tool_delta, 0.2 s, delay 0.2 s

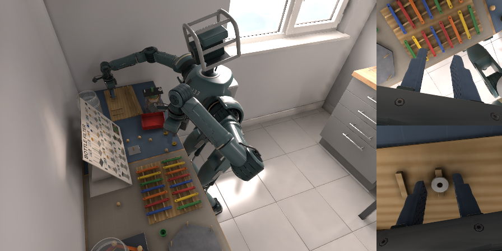R -506 954 1300, 0 100 0, -50 0 86, 36. L -50 638 605, -16 98 6, 35 0 94, 32. Base. Camera 979, 1 69 72, 100 -2 0

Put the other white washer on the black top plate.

R499501499500500500480 L500500500 B500500500
